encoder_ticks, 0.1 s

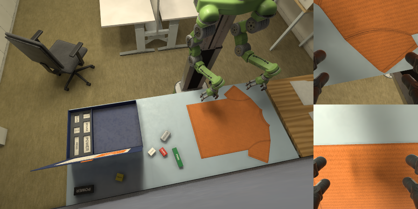R joints -16 -24 39 95 125 142 51, 377 -111 129, 0 0 -100, 0 100 0, 110, tips 18 -62 147, 18 63 147, -18 63 147, -18 -63 147. L joints 16 -41 77 76 59 -146 118, 384 284 205, 0 0 -100, -25 -97 0, 110, tips 18 63 147, 18 -63 147, -18 -63 147, -18 63 147. Torso joints 792. Base. Camera 969 -717 1459, -41 10 -91, 18 98 2
1864,1773,2490,3130,3469,3662,2627,110,18,-62,147,18,63,147,-18,63,147,-18,-63,147,2227,1584,2923,2910,2715,383,3394,110,18,63,147,18,-63,147,-18,-63,147,-18,63,147,792,0,0,2048

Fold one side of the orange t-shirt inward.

1900,1761,2481,3140,3482,3642,2606,105,18,-63,147,18,61,147,-18,61,147,-18,-61,147,2216,1577,2881,2950,2698,404,3326,104,18,60,147,18,-58,147,-18,-58,147,-18,58,147,792,0,0,2048
